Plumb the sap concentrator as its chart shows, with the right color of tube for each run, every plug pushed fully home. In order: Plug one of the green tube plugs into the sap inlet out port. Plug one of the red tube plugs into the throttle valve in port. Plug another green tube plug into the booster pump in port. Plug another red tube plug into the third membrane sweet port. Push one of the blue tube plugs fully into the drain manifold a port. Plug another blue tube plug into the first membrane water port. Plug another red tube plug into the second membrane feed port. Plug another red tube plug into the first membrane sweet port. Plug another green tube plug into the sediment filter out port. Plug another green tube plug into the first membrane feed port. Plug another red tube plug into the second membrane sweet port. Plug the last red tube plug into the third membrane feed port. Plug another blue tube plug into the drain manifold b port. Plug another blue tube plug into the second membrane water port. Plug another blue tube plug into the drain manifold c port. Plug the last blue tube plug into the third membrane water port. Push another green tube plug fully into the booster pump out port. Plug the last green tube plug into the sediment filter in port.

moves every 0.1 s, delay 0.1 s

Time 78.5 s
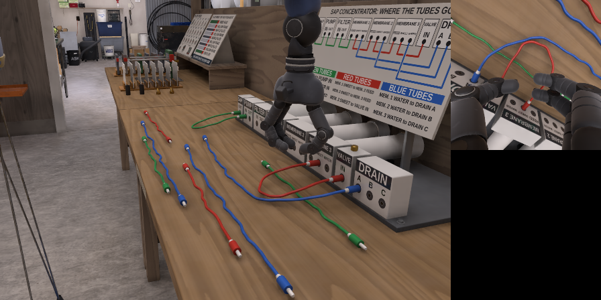C519 R537575467500600499420501560022t500477658i515522660m485522660e473451388

R469499553501483501500e516498524
R469499553501483501500
R470499554501483500500
R469502553500483500500e518500533
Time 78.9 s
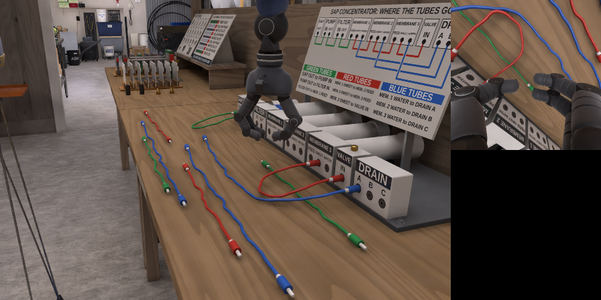C519 R524575491501600500407501537022t500477658i515522660m485522660e480450400

R469502552500483501500e518500535
R470502552500484501500e518500538
R470502552501484500500e517499541
R469503553501483500500
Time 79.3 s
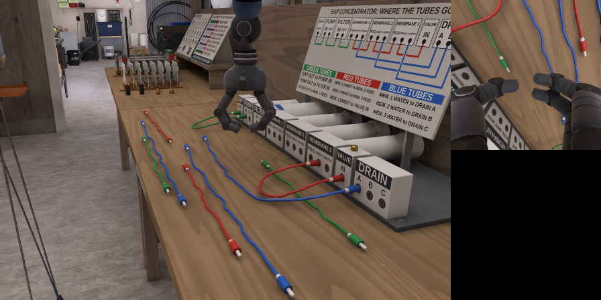C519 R511577514500600499401500512022t500477658i515522660m485522660e488449418

R469504552501483501500
R469505552500483501500
R470505552500483500500e513502548
R470505553501484500500e510501551
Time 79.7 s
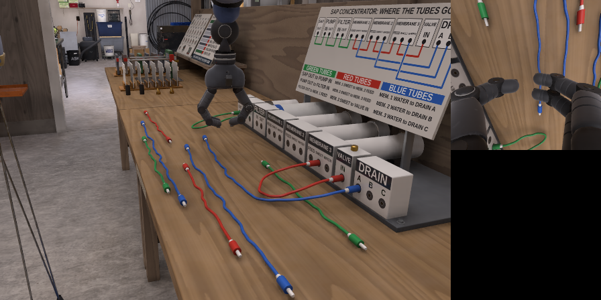C519 R497580537500600499401500485022t500477658i515522660m485522660e495450440

R470504552501484500500e508503551
R471504549500484500500e506506550
R474503546501485500500e504504547
R480505534501489500500
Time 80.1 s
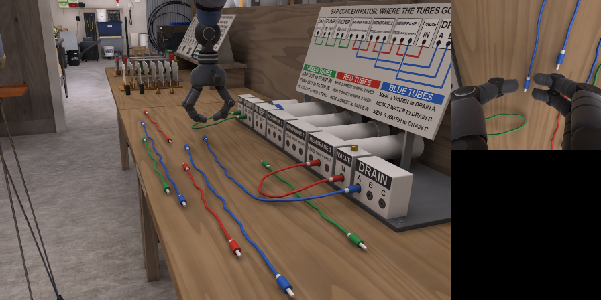C519 R485583559500600499408500462022t500477658i515522660m485522660e497451463

R487501522501493500500
R492501509
hold
R499498500
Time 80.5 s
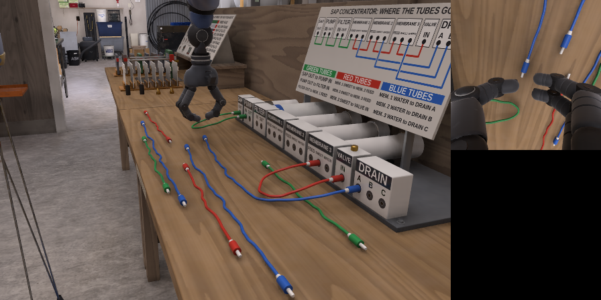C519 R482583565500600500410500456022t500477658i515522660m485522660e497452469

hold
R499500500
R500505498
R502511494500501500500
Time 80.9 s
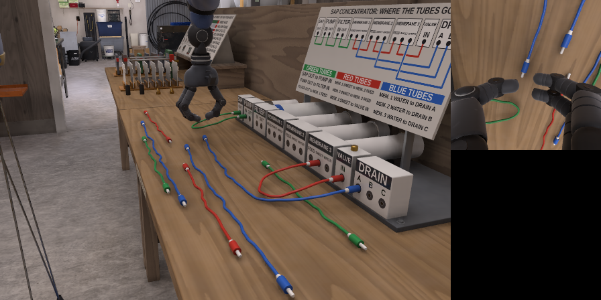C519 R482584565500600500410500456022t500477658i515522660m485522660e498452469

R503519488500502500500
R504525486500503500500
R503525490
R501522494
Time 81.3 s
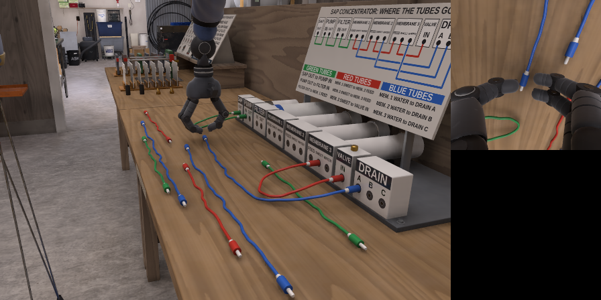C519 R484595560499600500409499459022t500477658i515522660m485522660e497459465

R499515498
R498509500
hold
hold
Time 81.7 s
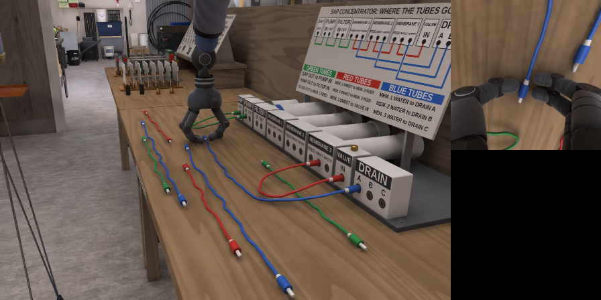C519 R484600559500600500409500459022t500477658i515522660m485522660e497462465

hold
R499498500t500500501
Re500499501
hold
hold
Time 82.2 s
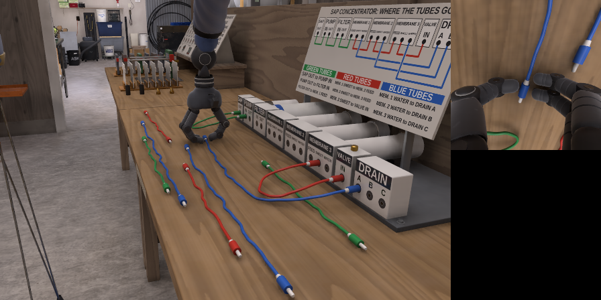C519 R484599559500600500409500459022t500477659i515522660m485522660e497461466

hold
Rt500505500i500496501m500496501
hold
Ri500495500m500495500
Rt500503500i500495500m500495500
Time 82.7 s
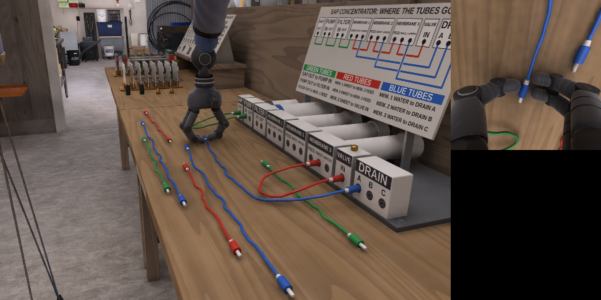C519 R484599559500600500409500459015t500481659i515518660m485518660e497461466

Rt500503500i500495500m500495500
Rt500503500i500495500m500495500
Rt500498500i500494500m500500499
Ri500494499m500501499
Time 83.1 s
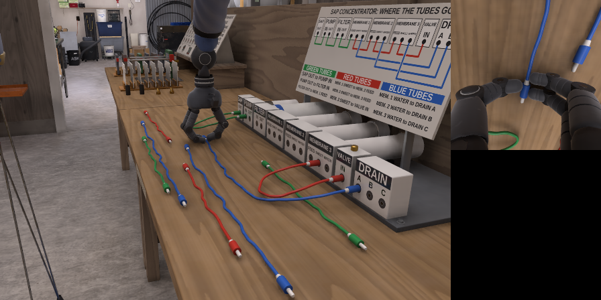C519 R484599559500600500409500459009t500483659i515514661m485514661e497461466

Ri500494499
Ri500494499
Ri500494499
Rt500505498i500497498m500498499
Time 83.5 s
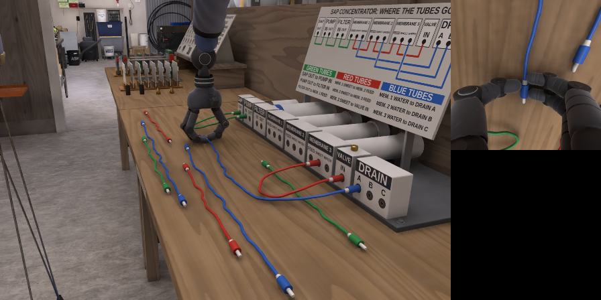C519 R484599559500600500409500459010t500480659i515509661m485516660e497461466

Rt500511495i500493496m500493497
Rt500517491i500489492m500488494
R498494500t500517490i500487491m500487493
R498485500m500487493
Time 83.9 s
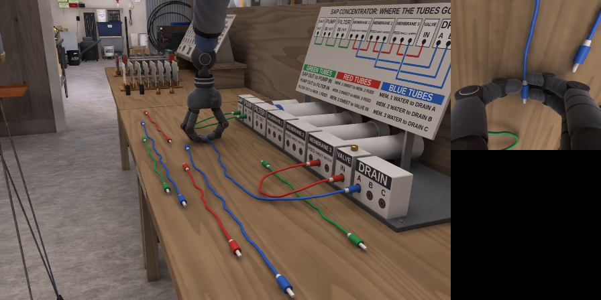C519 R484599559500600500409500459005t500484658i515509660m485514659e497461465

R499479500t500513493i500489494m500489495
R499480500t500511494i500490494m500491496
R499485501
R498492501
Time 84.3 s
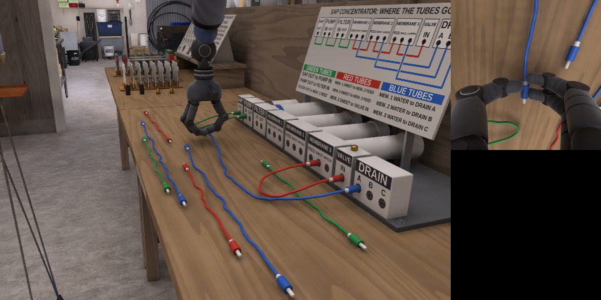C519 R484592559500600500409500459005t500484658i515509660m485514660e497457464

hold
hold
hold
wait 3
R505493496500505500500
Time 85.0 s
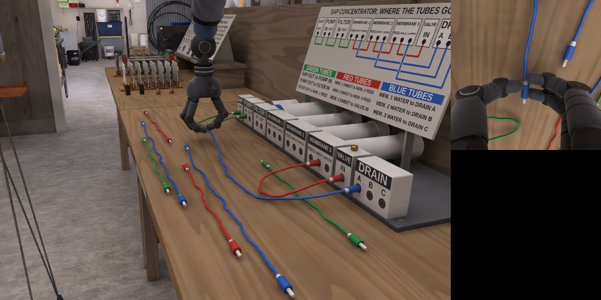C519 R484591559500600500409500459005t500484658i515509660m485514660e497457464

R512487490500511500500
R519481484500518500500
R525479479500525500500e498490473
R528483477500530500500t500513493i500488493m500489495e498493472
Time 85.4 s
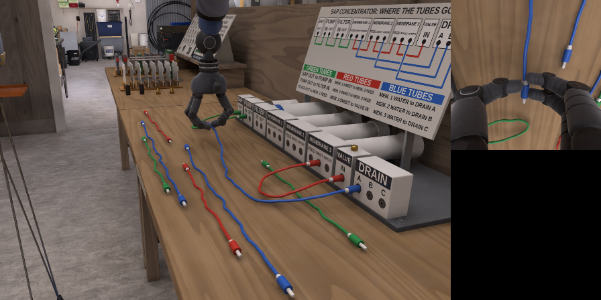C519 R491585554500600500402500480005t500484658i515509660m485514660e497453454

R527488478500533499500t500515492i500487493m500488494e497499474
R526494478500534499500t500516490i500485491m500486493e498503476
R526497479500535500500
R526499479499536500500
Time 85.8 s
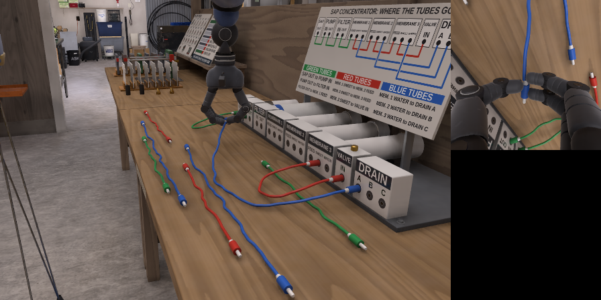C519 R504581544500600501405500530005t500484658i515509661m485514660e495454443

R527499479499535500500
R527500480500534500500
R528503479499534500500e497505488
R528511484499531500500
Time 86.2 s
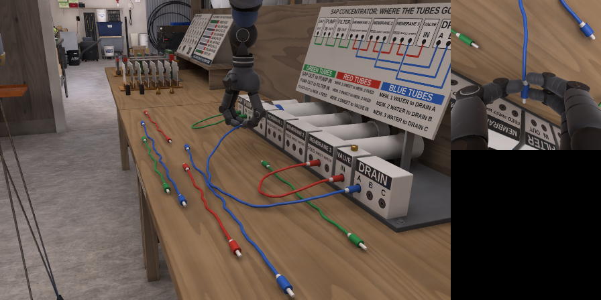C519 R516582534499600500434499575005t500484658i515509661m485514660e494456436

R527518492499527500500
R520520498499520500500
R511515502500512499500
R504507502
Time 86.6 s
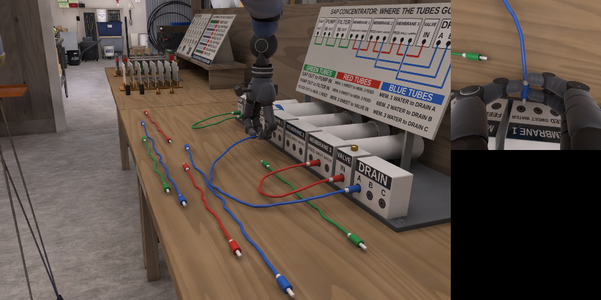C519 R527590531498600499466500594005t500484658i515509661m485514660e494462438

R500500500500501499500t500515492i500486492m500487494
Rt500512494i500489494m500490495
hold
hold
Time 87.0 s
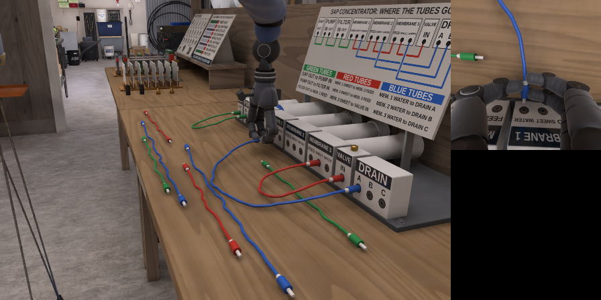C519 R528591531499600500468500595005t500484658i515509661m485514660e494462438

hold
R498499500
R499499500
R503498502
R508497504501499499500
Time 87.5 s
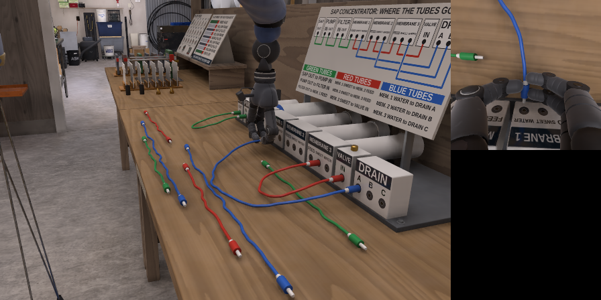C519 R529591532499600500468500595005t500484658i515509661m485514660e494462439

R509497504501498499500
R507498503500499499500
R506498503
R505498503
